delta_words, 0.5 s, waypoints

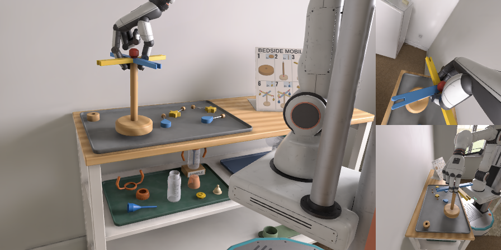R -169 185 986, 0 100 0, -100 0 -1, 24, tips 23 39 176, 33 90 177, 8 80 178, -15 61 80, -31 59 73. Camera 431, 1 36 93, 100 -4 0

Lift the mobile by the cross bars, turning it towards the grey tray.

R right 14 down 6 away 4 ccw 11 close 15t502532490i499487496m499482491r500500500l501499500
